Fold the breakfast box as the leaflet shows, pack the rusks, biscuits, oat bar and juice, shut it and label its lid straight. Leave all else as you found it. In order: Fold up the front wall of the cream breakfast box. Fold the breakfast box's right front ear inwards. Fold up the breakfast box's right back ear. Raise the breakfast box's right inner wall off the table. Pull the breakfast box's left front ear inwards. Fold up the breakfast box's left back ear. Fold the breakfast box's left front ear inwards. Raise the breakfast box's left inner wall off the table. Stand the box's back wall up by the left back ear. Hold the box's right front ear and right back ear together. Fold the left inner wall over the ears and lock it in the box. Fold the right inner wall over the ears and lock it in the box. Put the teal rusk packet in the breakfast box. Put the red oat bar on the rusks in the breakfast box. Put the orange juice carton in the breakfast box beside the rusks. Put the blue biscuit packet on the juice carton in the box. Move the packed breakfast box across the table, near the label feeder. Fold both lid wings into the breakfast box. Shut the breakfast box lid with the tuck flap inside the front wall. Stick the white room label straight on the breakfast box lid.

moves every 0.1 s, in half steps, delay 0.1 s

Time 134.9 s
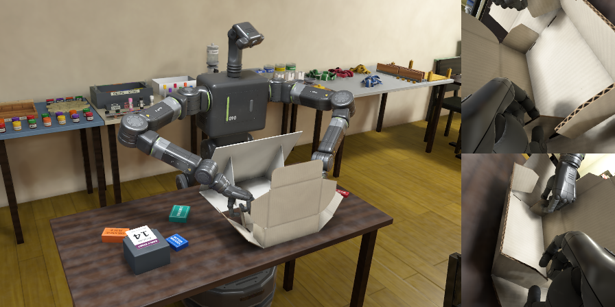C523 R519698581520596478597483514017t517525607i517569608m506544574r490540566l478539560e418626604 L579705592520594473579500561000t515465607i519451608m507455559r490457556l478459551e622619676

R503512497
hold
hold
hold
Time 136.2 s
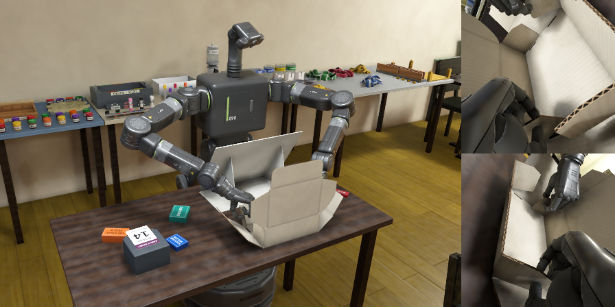C523 R522701581520596480598483514006t517530607i519558608m506544574r490540566l478539560e420627603 L579705592520594473579500561000t515465607i519451608m507455559r490457556l478459551e622619676

R509500502i500495499
R508500500502500500500t501504499i501498498r500500499l500500499
R508500500t501507497i501497496m500500497r500500497l501500497
R506500500t501510495i501494495
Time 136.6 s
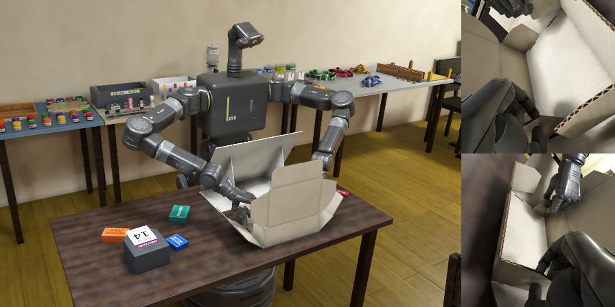C523 R523701581519596481597483515005t517529607i519553608m506543574r490540566l478539560e422627602 L579705592520594473579500561000t515465607i519451608m507455559r490457556l478459551e622619676

Rt501510495m500500497r500500497l501501497
Rm500500497r500500497l501500497
Rm500500497r500500497l500500498
Rr500500497l500500498
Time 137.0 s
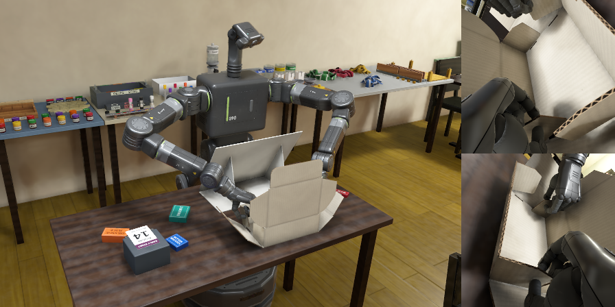C523 R523701581519596482598484515000t519533607i520549604m506546572r490540562l479540556e422627602 L579705591520594474579500561000t515465607i519451608m507455559r490457556l478459551e622619676

R507504494506500500500m500500497r500500497l500500498
R509508487517498502500t499506495l500501498e520506491
R514514480528496503500m500500497r500501498l500501498e528520489
R515516480532496504500m500500497r500501498
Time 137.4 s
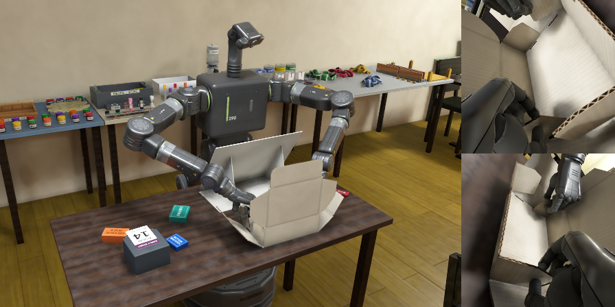C523 R524702581518597487598484515000t519534607i520550604m506548570r490540559l479540553e424628601 L579705591520594474579500561000t515465607i519451608m507455559r490457556l478459551e622619676

R515518480534496504500
R516518482534496504500i501496498r500501499l500501499
R514518484529496501500
R510522489521496501500
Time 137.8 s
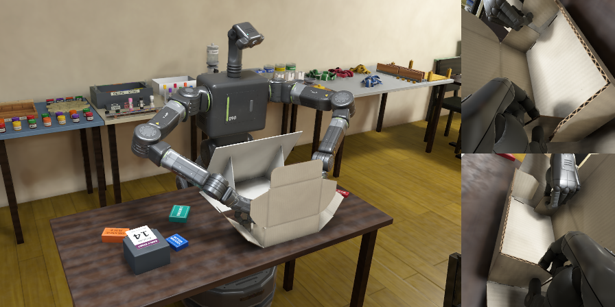C523 R526704578515598509598484514001t519534607i520551605m506549569r490541557l478541552e431634599 L580705591520594474579500561000t515465607i519451608m507455559r490457556l478459551e622619676

R502528493515498502500m500499498r499502500
R499538496
R498542499
Rm500499498
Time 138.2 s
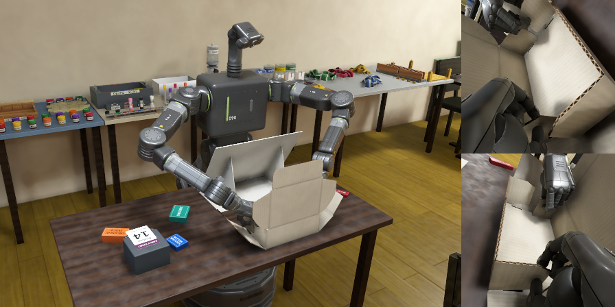C523 R527704577516597517597481515000t518534607i520551606m506548567r490542555l478541551e435637598 L580705592520594474579500561000t515465607i519451608m507455559r490457556l478459551e622619676

hold
hold
R495540503
hold
R495540503508500506500
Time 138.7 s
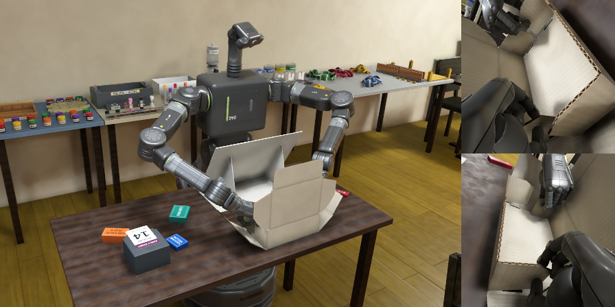C523 R528705576517597516597481515000t518535606i520552606m506547565r489543555l478541551e435637598 L580705592520594474579500561000t515465607i519451608m507455559r490457556l478459551e622620676

R495542503505500505500
R495542503502500501500
R495544503502500501500
R494544501500500502500
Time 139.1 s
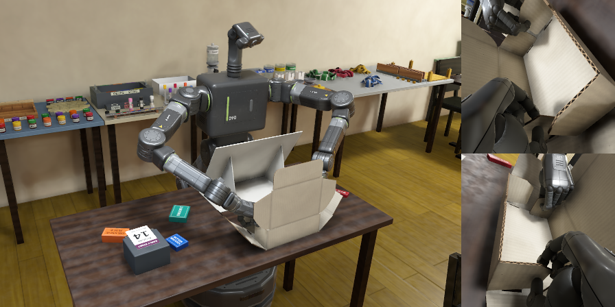C523 R528705576519597513597479516000t518535605i520553606m506548565r489543555l478541551e434638598 L580705592520594474579500561000t515465607i519451608m507455559r490457556l478459551e622620676

R494544501500500502500
R494544501500500500500
R494544501500500502500
R494544501
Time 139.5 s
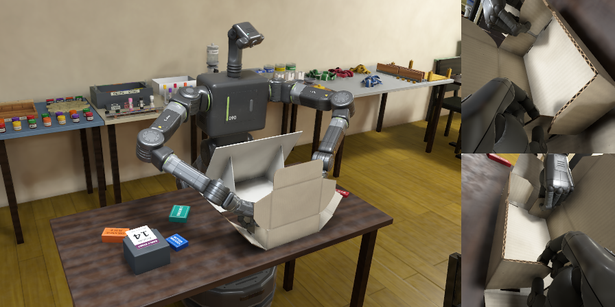C523 R528705575521597508596477517000t517536604i520553606m506548564r489543555l478541551e433638599 L580705592520594474579500561000t515465607i519451608m507455559r490457556l478459551e622620676

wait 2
L499518502t503488494i502510493m500500502
L497516503t500499500i500501500m500500501
L497514503t500501500i500499500
L497512503t500502500i499498501
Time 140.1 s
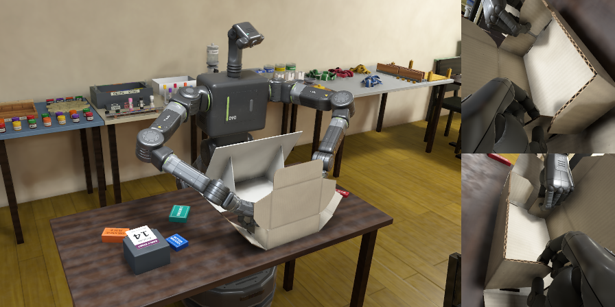C523 R529705575522597507596478517000t517536604i520553606m506548564r489543554l478541551e433638599 L580705592520594474579500561000t515465607i520452609m507454559r490457556l478459551e622620676

L498510500500500502500t501502499i500497500
L500506500t501503499i499497500
L501504498498502500500t502507499i498488499m500503505r500502504l500500503
L501500498t502513499i498484499m500502511r500501504l500501503
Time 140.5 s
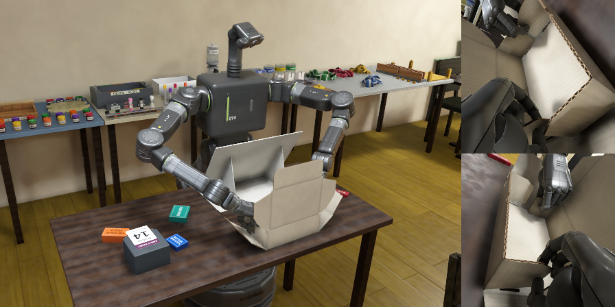C523 R529705575522597507596477517000t517536604i520553606m506548564r489543554l478541551e433638599 L579706593519595474579501561002t514469607i519448609m507454559r490457556l478459551e622620676

Lt501514501i498482499m500502513r500502507l501502506
L499494496500500498500t499511503i498485499m499500511r500501504l500501503
L498476499t500506502m499499506r500500503l500500503
L497454503500500500500t500501499m500499502r500500502l500500502
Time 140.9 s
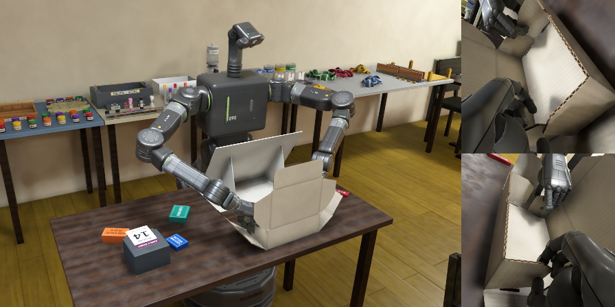C523 R529705575522597507596478517000t517536604i520553606m506548564r489543554l478541551e433638599 L579705593519594473580501561026t516484608i517428608m507457572r490459562l478460556e622619676

L503432512503500503500t501497498r500500502
L507420521508498508500r500500502
L521420536516496513500r500500502l501500501
L532428545523496517500e533478558
